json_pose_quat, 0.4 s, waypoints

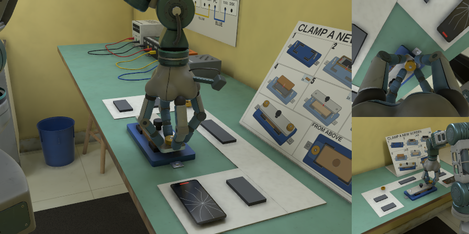R 436 -129 54, 0 0 -100, -87 50 0, 35, tips 0 -27 157, 27 0 157, 0 27 157, -27 0 157. Base. Camera -73 -592 387, 69 61 -39, 67 -74 2
{"arm": {"position": [0.436, -0.129, 0.054], "rotation": [0.000, -0.500, 0.866, -0.001], "gripper": 0.035, "thumb": [0.000, -0.027, 0.157], "index": [0.027, 0.000, 0.157], "middle": [0.000, 0.027, 0.157], "ring": [-0.027, 0.000, 0.157]}, "base": [0.000, 0.000, 0.000]}

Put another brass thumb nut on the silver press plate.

{"arm": {"position": [0.447, -0.122, 0.077], "rotation": [0.001, -0.532, 0.847, -0.001], "gripper": 0.038, "thumb": [0.000, -0.028, 0.157], "index": [0.028, 0.000, 0.157], "middle": [0.000, 0.028, 0.157], "ring": [-0.028, 0.000, 0.157]}}
